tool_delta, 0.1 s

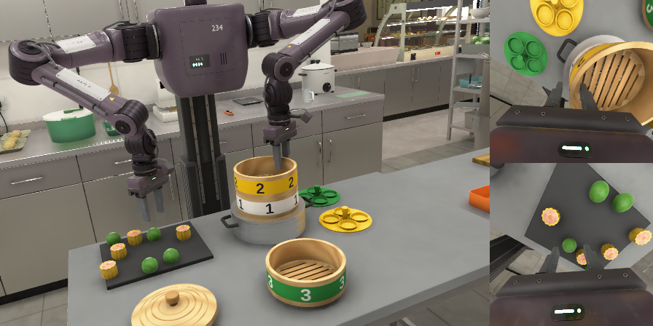R -299 480 1019, 0 100 0, -46 0 -89, 48. L 78 405 1141, 0 100 0, -61 0 -79, 33. Base. Camera 584, -3 33 94, 100 8 0

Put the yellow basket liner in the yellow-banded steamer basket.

R500500500 L508498472500500500507 B500500500
